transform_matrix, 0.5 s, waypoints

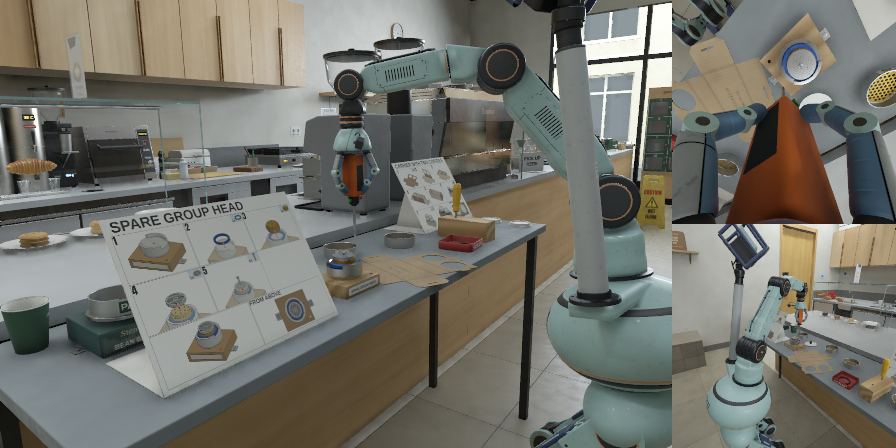R 442 326 253, -1 0 -100, 88 48 -1, 41, tips 0 -28 145, 23 13 144, -28 15 145. Base. Camera -464 1161 400, 75 -64 -19, -65 -76 -3
matrix: -0.484 0.875 -0.006 0.442 0.875 0.484 -0.002 0.326 0.001 -0.006 -1.000 0.253; gripper: 0.041; thumb: 0.000 -0.028 0.145; index: 0.023 0.013 0.144; middle: -0.028 0.015 0.145
base: 0.000 0.000 0.000

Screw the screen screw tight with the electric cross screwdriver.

matrix: -0.484 0.875 -0.005 0.438 0.875 0.484 0.004 0.368 0.006 -0.002 -1.000 0.245; gripper: 0.027; thumb: 0.000 -0.008 0.135; index: -0.003 0.003 0.131; middle: 0.002 -0.003 0.128
